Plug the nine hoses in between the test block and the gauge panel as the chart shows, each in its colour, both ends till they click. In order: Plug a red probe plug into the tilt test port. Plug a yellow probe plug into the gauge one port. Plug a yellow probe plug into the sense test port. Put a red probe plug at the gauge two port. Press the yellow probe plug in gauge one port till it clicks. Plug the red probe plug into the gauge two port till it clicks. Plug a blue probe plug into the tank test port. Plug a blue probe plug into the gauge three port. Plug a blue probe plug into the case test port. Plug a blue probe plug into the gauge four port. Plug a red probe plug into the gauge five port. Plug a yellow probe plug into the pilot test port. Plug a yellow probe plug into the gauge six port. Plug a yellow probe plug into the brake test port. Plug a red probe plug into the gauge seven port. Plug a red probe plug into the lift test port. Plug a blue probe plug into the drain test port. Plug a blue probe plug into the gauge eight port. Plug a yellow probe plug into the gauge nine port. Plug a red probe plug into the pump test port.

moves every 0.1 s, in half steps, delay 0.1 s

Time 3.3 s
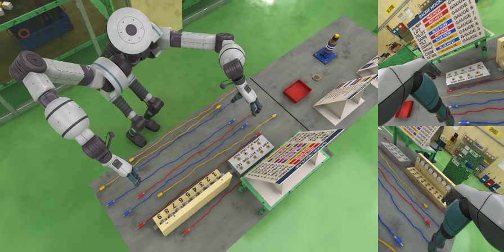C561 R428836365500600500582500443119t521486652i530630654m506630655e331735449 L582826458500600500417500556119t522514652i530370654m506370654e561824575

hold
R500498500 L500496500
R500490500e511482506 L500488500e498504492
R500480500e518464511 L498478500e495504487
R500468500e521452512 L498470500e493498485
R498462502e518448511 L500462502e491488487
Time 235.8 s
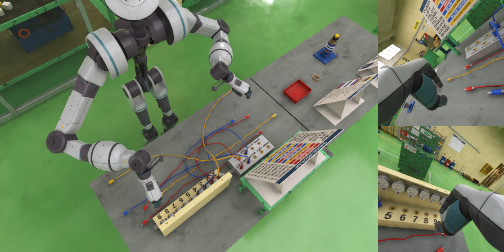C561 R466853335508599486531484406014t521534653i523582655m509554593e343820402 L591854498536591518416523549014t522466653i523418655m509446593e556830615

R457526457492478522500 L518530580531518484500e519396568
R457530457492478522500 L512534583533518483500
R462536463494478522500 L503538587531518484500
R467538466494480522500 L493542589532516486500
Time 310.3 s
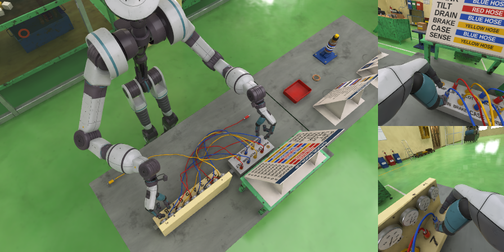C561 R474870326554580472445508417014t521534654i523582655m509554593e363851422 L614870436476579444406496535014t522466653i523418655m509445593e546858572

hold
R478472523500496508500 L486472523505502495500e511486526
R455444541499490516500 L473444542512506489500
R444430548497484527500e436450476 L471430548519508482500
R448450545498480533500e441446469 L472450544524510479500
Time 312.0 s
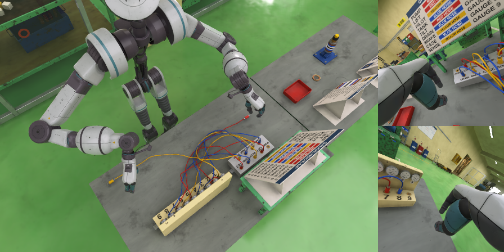C561 R431851354491597475497475403014t521534654i523582655m509554593e323810412 L602851464517599499420514558014t521466653i523418655m509445593e565837590

R437516535499480537500 L489516527528510478500
R439518534499480537500 L490520524526510479500
R441526532499480537500 L488526525526510479500
R443526531497480535500 L488526525526510477500
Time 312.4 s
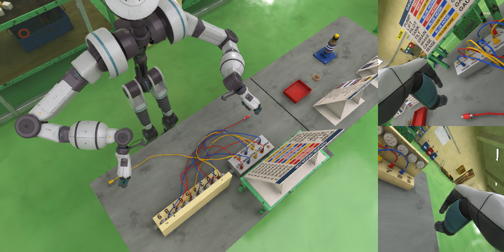C561 R418854361471591471517475405014t521534654i523582655m509554593e315794411 L601854470533593516427515566014t521466653i523418655m509445593e568833592

R445530529497480535500 L490530522528510476500
R448534528497480535500 L492536520528510476500
R454538525497480537500 L493540518526510479500
R460542524499480537500 L493544516526510479500
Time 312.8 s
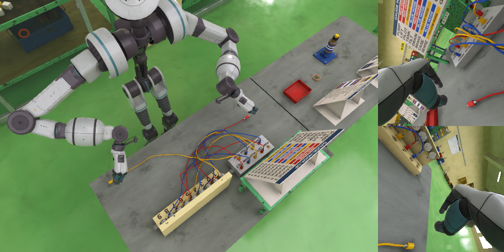C561 R406859366454580463536479409014t521534654i523582655m509554593e311785411 L599859475549582529434513574014t521466653i523418655m509445593e568832592

R463546521497480537500 L492548514526510477500
R465554519497480535500 L492554512526510477500e497508493
R469560516497484527500 L494558511521508482500e495508495
R476560513499488518500 L498558509516506487500e491510498
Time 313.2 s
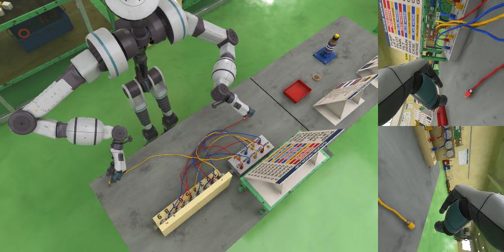C561 R398868370441566453553488416014t521534654i523582655m509554593e310787413 L598869479563567539441509580014t521466653i523418655m509445593e567833592

R483552509500494510500 L499554506
R491540506 L499542504
R496522501 L498524502
R498508500
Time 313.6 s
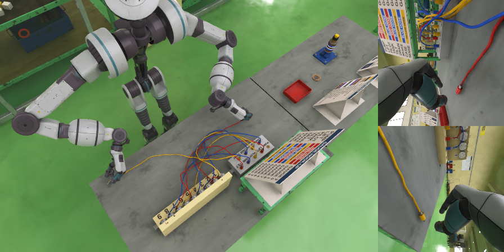C561 R394878372438560450558493419014t521534654i523582655m509554593e310793416 L598878480568560542444507582014t521466653i523418655m509445593e565836592

hold
hold
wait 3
R502498498 L502498498
hold
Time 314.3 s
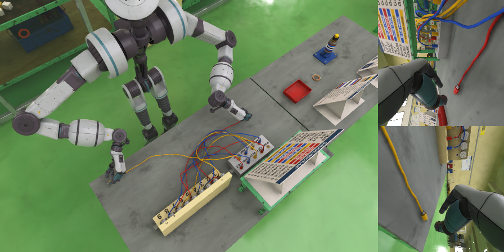C561 R393879372438560450558493419014t521534654i523582655m509554593e310793416 L598880480568560542444507582014t521466653i523418655m509445593e565836592

hold
hold
R499540504t500503500i500497500 L500540502t500498500i500502500
R497574507t500504499i500496499 L500574502500502500500
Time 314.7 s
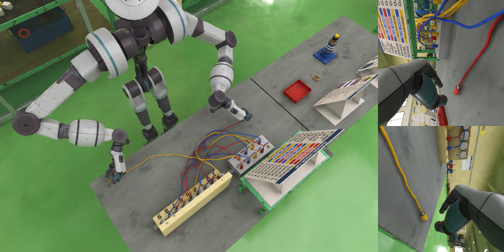C561 R394879372438560450558493419014t521534654i523582655m509554593e310793416 L598879480568560542444507582014t521466653i523418655m509445593e565836592

R498574509t500509498i501491498m500500498 L497574505t501491498i502509498m500500498
R498542502500498500500t500502500i500498500m499500500 L500538500t500498500i500502500m499500500
R500524500t500505499i500495499m500500499 L500524500t500495499i501505499m500500499e500502498
R500522502t500498501i500503501m500500501 L500524500t499503501i499497501m500500501e500502498
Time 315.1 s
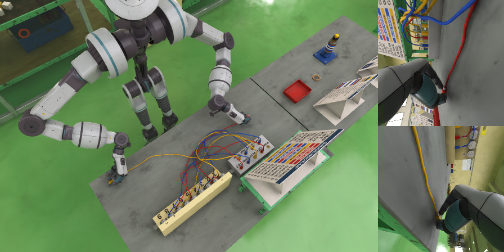C561 R393891373438560450559493419005t521540653i524576654m508554592e311802420 L598891480568560541444507583006t522461652i524424654m508445592e562839592

R500514500 L500516502t501499500i500502500
Rt502499501i500501501 Lt502501501i500499501
R500512500t502503501i500497501 Lt502498501i500502501
Rt502504501 Lt502497501i500504501
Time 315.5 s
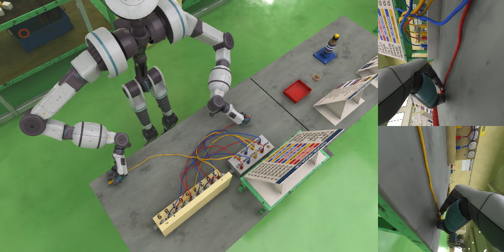C561 R393892373438559449559492419004t519541653i524576655m509554593e311804421 L598892480569560540445508583005t519460653i524423655m509445593e562839592

Rt502505500i501495500 Lt502496500i501505500
Rt502505498i501494498 Lt502495500i501507500
Rt503514495i502485495m500500497 Lt502495499i501507498
Rt504522492i504477491m500499496 Lt503487496i503516495m500500497
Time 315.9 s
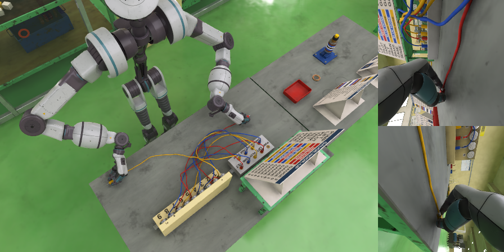C561 R393892373438559449559492420001t519543653i524575656m509554593e311804421 L598892480569560540445508583002t519458653i523425656m509445593e562839592

Rt504524492i505474490 L504514501t504478492i504524490m500501496
R500510500t504523492m500500496 L502512502t504476491i505528489
R498500500m500500496 L502500502m500500496
R498484502504500499500m500500496 L502482502m500500496
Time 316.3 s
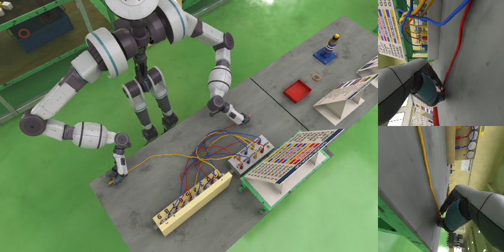C561 R393892373438559448559491420000t520545653i525575655m509554588e311804421 L598892480570560540445508583000t520455652i524425656m509446589e562839592

R498454511504506491500m500500496 L501450504496496509500m500500496
R499424518504512479500 L499420504485492515500t504479493i504524491m500500496
R500420522504516471500t504520493i501478491m500500496 L497420505478490521500t503482494i503521493m500500496e518466521
R502434522506520466500t505522492i502475490m500500496 L497438505476490523500t504480493i504523492m500500496e514470522
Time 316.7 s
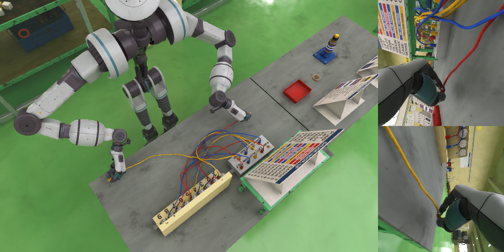C561 R393882375442566453554488417000t519545653i527574655m509554583e309796418 L598882481564567538442509581000t520456653i524426656m509446584e564837594

R509446513506522466500 L500448502476490523500t504477491i505525490m500500496e512474520
R515452503504522467500m500501498 L502454498476488523500t504476491i505526489m500499497e508480519
R525458491504520467500i500476490m500502499 L504456497476488523500
R535458481503520465500t506516494i498482493m500502499 L503458495474488523500t504478492i501523491m500499498
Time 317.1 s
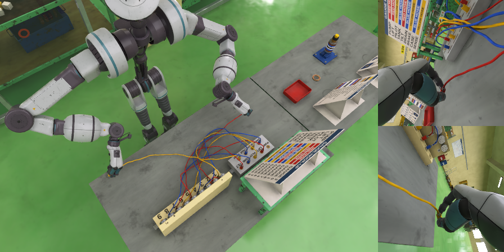C561 R396871378454580462538479410000t518545652i529573655m509554579e308781414 L597872480549582529434513574000t520456653i527427656m509445580e566831598

R542464474505520464500t507509497i497489496m500501499 L503464495474488523500t504485495i499517494
R545466471505520464500i500490497 L507466493474488523500t505490497i499512496m500499499
R542470474503520465500t507512497e506492491 L510470490474490523500t505489497
R539474478503520465500t504514496e506490491 L512474488474490523500
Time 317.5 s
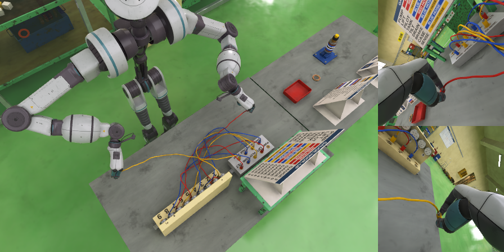C561 R405864373471591470519475405001t522543653i524573655m509556578e309777411 L597864478533593517426515566001t520457653i524427655m509444578e567828601

R535476483503520465500t502516495i502487495 L514478487474488523500
R534478485503520465500t501513496i502489496 L517478482474488523500
R529486490503520465500 L519486480474490523500e493502505
R525490493503520463500t501515495i502486495 L522488477474490523500e493506503
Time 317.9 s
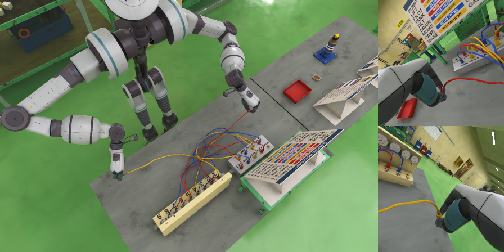C561 R413860370490596475499475403001t522543653i524574655m509556578e310775410 L600860474516599501419513557001t522457653i524427655m509444578e566828604

R522492496503520463500t501518494i502483494 L523490473474488523500t502486496i502513496e489514498
R520496496505520464500t501511497i502490497 L525496471474488523500t501487496i501512496
R524496489505520464500t501511497 L530498466472490522500
R529500480505520464500 L534502463472490522500t501486496i502513496
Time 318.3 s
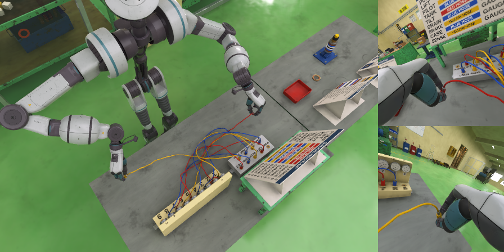C561 R419858369512597478479481404001t522543653i524573655m509556578e310772409 L604858468501599484413509549001t521457653i524427655m509444578e564830603

R540504464503520465500 L535506461474488521500
R551508447503520465500t501514495i502487496 L536506456474488521500t502483495i502515495
R560512433503520465500t501517494i502485495e516612517 L540510452474488523500t502481494i503518494
R564514422503520463500t501519493i502483494 L545514448474490523500t503479493i504521493
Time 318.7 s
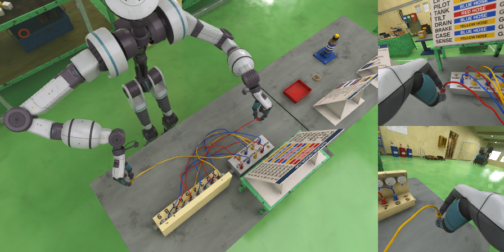C561 R429859361532592478462491408001t521544653i525574655m509556578e310781411 L610859459488593465409503541001t521457653i524427655m509444578e561837598

R569516413501518465500t502521493i503480493 L549516446474490521500t503477491i504523491
R570520411502518467500t503523492i504478492 L549520446475490519500t503475490i504525490
R570518407501514475500t503524491i504476491e567612499 L548520444480490514500
R568518407501510482500e575592489 L548520444488494511500
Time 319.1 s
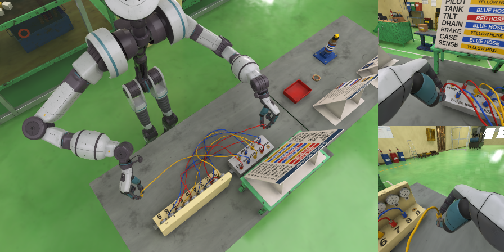C561 R443862343550583475450504414000t520545653i525573655m509556578e318806414 L620862447477583449406495535000t520456653i524427655m509444578e559843588

R562516413e576572481 L545518447493496505500t504475491
R555514424497502496500e570556480 L540514454
R538512444e554538483 L526514466
R526508464e535524489 L518506478
